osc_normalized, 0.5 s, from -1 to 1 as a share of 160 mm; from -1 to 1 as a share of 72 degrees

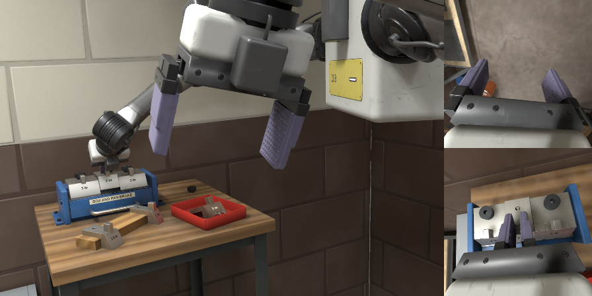R 641 -319 132, 35 -71 -62, -90 -44 0, 12. L 327 452 310, 28 -16 -95, -93 -30 -23, 94. Base. Camera 327 812 371, 0 -98 -18, -100 1 -5

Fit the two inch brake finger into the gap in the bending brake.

[0.001, -0.002, -0.058, -0.009, -0.009, 0.000, 1.00, 0.000, 0.000, 0.000, 0.000, 0.000, 0.000, -1.00, 0.000, 0.000, 0.000]
